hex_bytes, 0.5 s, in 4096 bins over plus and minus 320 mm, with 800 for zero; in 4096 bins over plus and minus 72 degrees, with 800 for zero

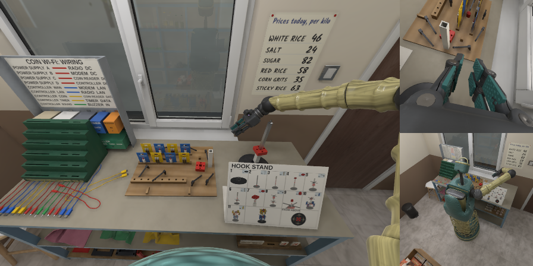R 216 547 696, -67 74 -2, -2 0 100, 22. Base. Camera 771, 0 63 77, 100 0 0

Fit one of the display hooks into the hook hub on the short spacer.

A2F8A3AD076C7888BFCD6800800800
